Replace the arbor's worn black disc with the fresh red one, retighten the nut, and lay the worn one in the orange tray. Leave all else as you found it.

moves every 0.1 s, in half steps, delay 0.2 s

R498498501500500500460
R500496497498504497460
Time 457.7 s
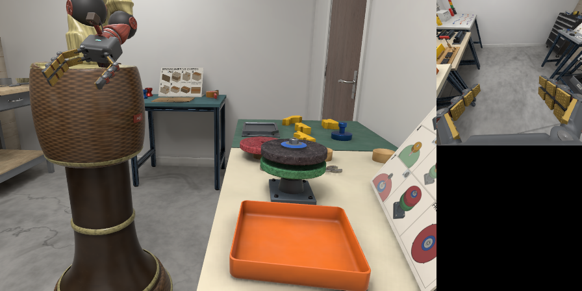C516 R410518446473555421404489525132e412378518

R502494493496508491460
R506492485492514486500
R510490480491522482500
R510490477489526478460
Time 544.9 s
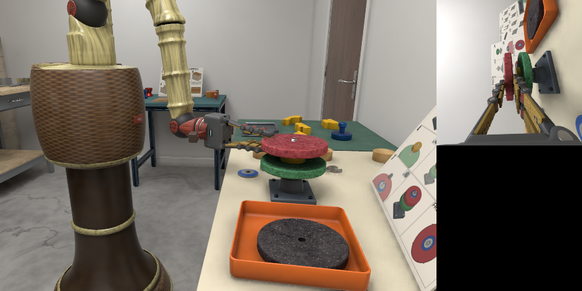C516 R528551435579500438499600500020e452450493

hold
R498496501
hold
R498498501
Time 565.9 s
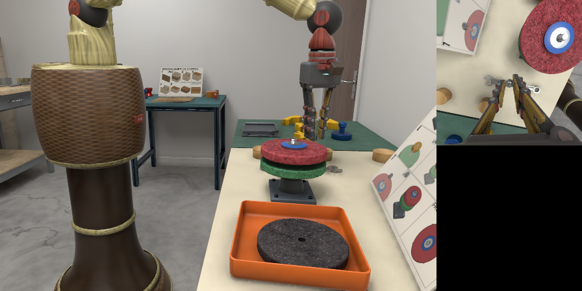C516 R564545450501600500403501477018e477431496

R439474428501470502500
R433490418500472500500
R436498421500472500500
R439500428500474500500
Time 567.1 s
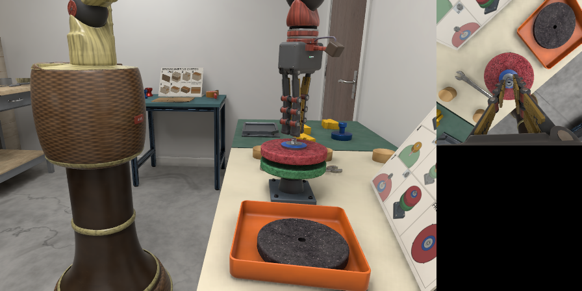C516 R543540422499600500423500436018e466428482

hold
hold
hold
hold
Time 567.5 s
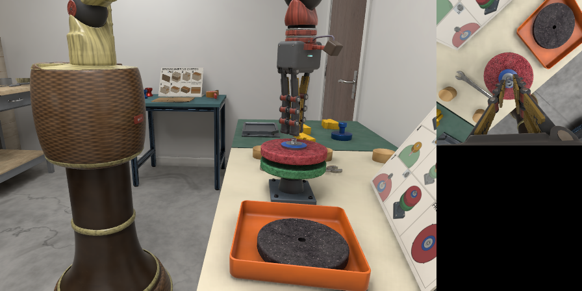C516 R543540422500600500423500436018e466428482

R498496504
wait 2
R501496504
R501500504
R498502504
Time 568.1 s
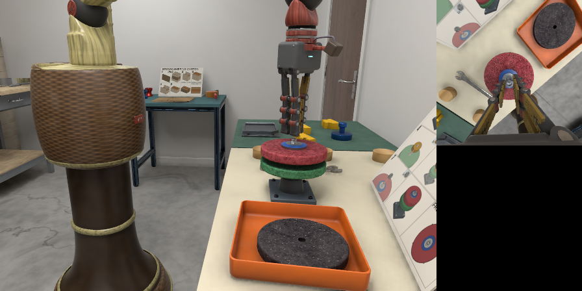C516 R543540423500600500423500436018e466428482

R498504504
R498502504
R498502504
R498502501
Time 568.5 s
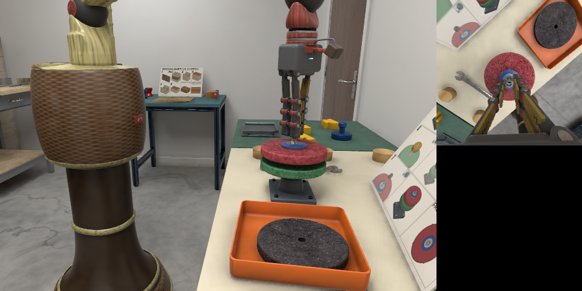C516 R543541423500600500423500436018e466429482

R498504501
R498504504
R498496504
hold
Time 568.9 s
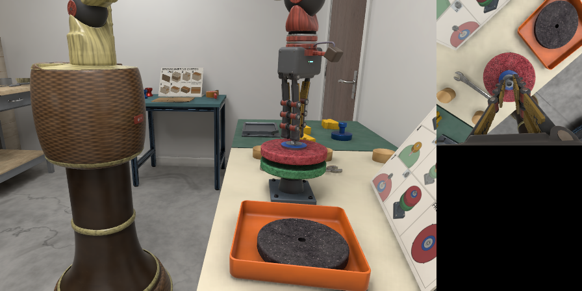C516 R543543423500600500423500436019e467430482

hold
hold
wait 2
R498496504500544500500
R498496504500588500500
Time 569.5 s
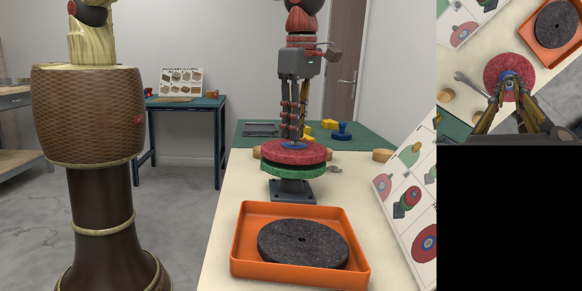C516 R543543423500600500423500436018e467430482

R498496504500602500500
R498496504500602500500
R498496504498602501500
R498496504498604501500
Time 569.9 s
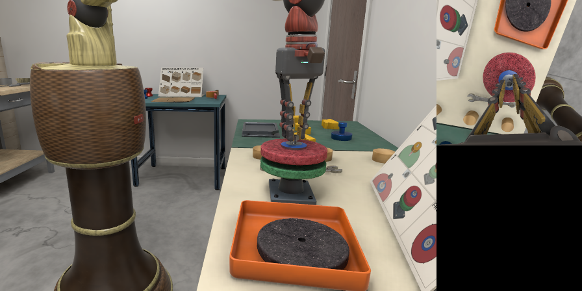C516 R543543423500600500400500493018e467430482

R498496504500604500500
R498496504500604500500
R498496504501602502500
R498496504500602500500
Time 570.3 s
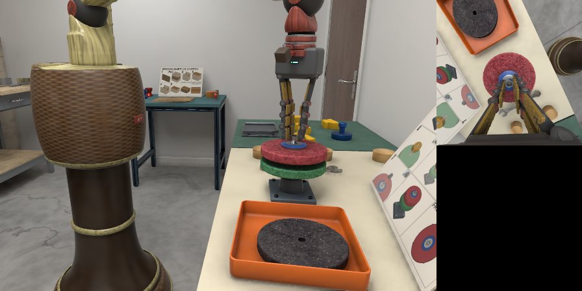C516 R543543423500600500425500566018e466429482

R498496504500604500500
R498496504500604500500
R498496504500604500500
R498496504500604500500
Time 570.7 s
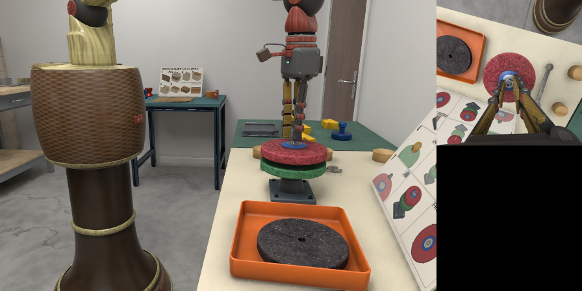C516 R543543423500600500503500600018e467429482

R498496504501602502500
R499496506501602502500
R499496506500604500500
R499496506498604501500
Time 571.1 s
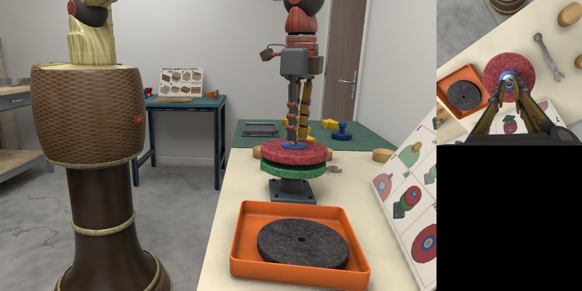C516 R543543423500600501573500568018e467430482

R499496506498604501500
R499496506500602500500
R499496506500602500500
R499496506500604500500
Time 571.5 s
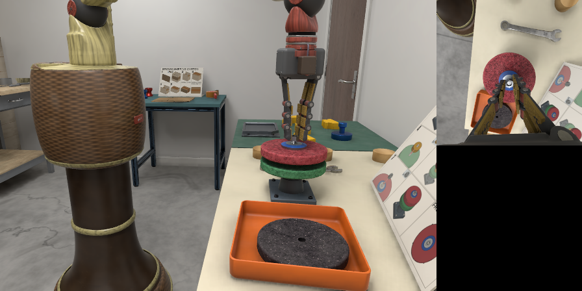C516 R543543423500600500600500497018e467430482

R499496506500604500500
R499496506500604500500
R499496506500602500500
R499496506498602501500
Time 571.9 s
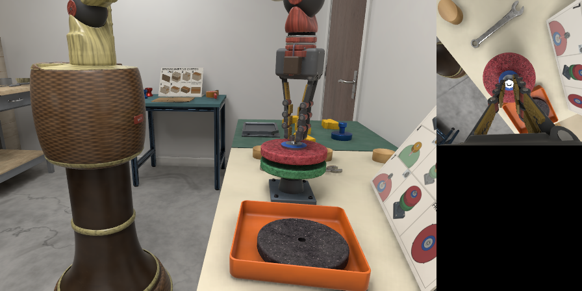C516 R543543423500600500575500434018e467429482

R499496506500604503500
R499496506501604502500
R498496504500604500500
R498496504500596500500
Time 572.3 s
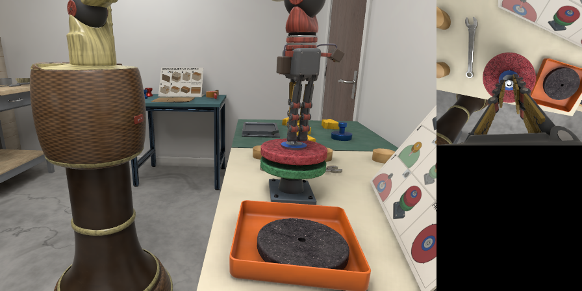C516 R543543423500600500506500400018e467430482

R499496506500558500500
R499496506500520500500
hold
hold
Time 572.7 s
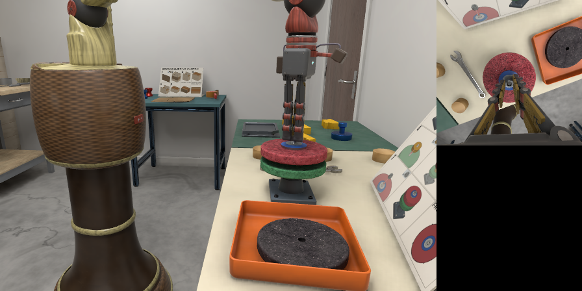C516 R543543423500600500452500412018e467430482

R499496506500500500510
hold
hold
hold
hold
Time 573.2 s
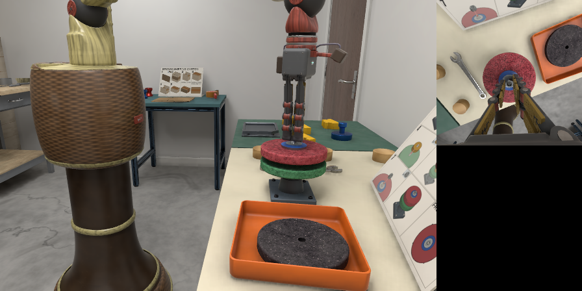C516 R543543423500600500451500413019e467430482

hold
R496496501500492500500
R497496502500454500500
R498496504499414498500
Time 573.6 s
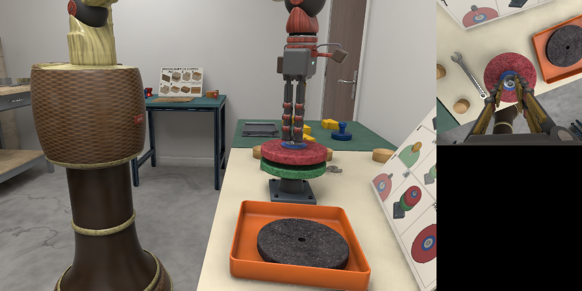C516 R544543423500600500451500413029e467430482

R498494504500398497500
R498494504502396499500
R497496502500394500500
R497496502500394500500
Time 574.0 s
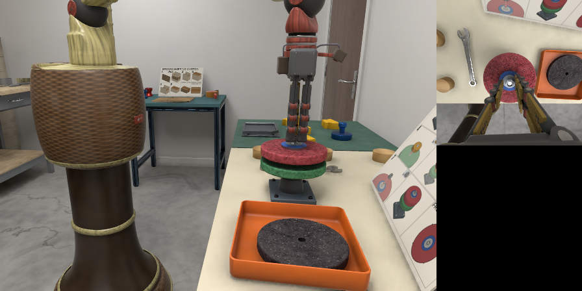C516 R543543423500600500503500400029e467429482

R497496502502394499500
R498496504500394497500
R495496504499394498500
R497494502500394500500
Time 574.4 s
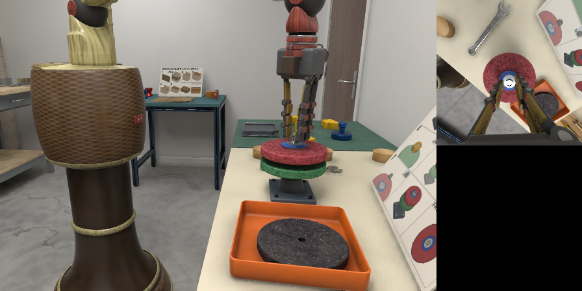C516 R543543423500600501574500433029e467430482

R498494504500394500500
R500496503502396499500
R497496502502396499500
R497496502499394498500
